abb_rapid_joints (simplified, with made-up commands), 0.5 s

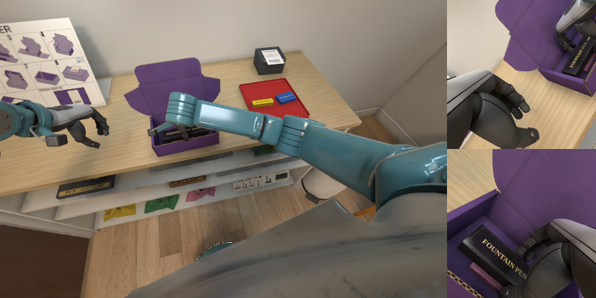R joints 58 13 -62 90 14 -87 66, 569 -49 40, 0 0 -100, 99 -12 0, 53, tips 15 13 125, 21 81 125, 4 81 125. L joints 52 35 -34 110 47 -85 16, 544 176 145, 0 0 -100, -88 47 0, 26, tips 15 -26 125, 21 -67 125, 4 -67 126. Torso joints 248. Base. Camera 156 -27 528, 49 -21 -85, -39 -92 0
T_ROB_R: MoveAbsJ [58.0,13.4,-62.4,90.3,13.7,-87.4,66.1], v10, fine, tool0;
T_ROB_R: g_MoveTo 52.6;
T_ROB_R: Set_thumb [15.2,13.0,124.5];
T_ROB_R: Set_index [21.3,80.6,125.2];
T_ROB_R: Set_middle [4.1,80.5,125.4];
T_ROB_L: MoveAbsJ [52.1,35.2,-33.7,110.5,46.6,-85.4,15.8], v10, fine, tool0;
T_ROB_L: g_MoveTo 25.9;
T_ROB_L: Set_thumb [14.9,-26.3,124.6];
T_ROB_L: Set_index [21.1,-67.1,125.4];
T_ROB_L: Set_middle [4.5,-67.3,125.6];
Set_torso [248.4];
Set_base [0.0,0.0,0.0];

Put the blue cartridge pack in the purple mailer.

T_ROB_R: MoveAbsJ [60.8,21.0,-57.6,102.4,20.4,-95.3,63.4], v150, fine, tool0;
T_ROB_R: g_MoveTo 53.0;
T_ROB_R: Set_thumb [15.4,13.3,124.5];
T_ROB_R: Set_index [21.3,80.9,125.2];
T_ROB_R: Set_middle [4.1,81.5,125.4];
T_ROB_L: MoveAbsJ [52.3,35.2,-33.7,110.6,46.7,-85.6,15.9], v10, fine, tool0;
T_ROB_L: Set_thumb [15.1,-26.3,124.8];
T_ROB_L: Set_index [21.1,-67.8,125.7];
T_ROB_L: Set_middle [4.4,-66.5,124.8];
Set_torso [247.6];
Set_base [0.1,-0.2,0.0];
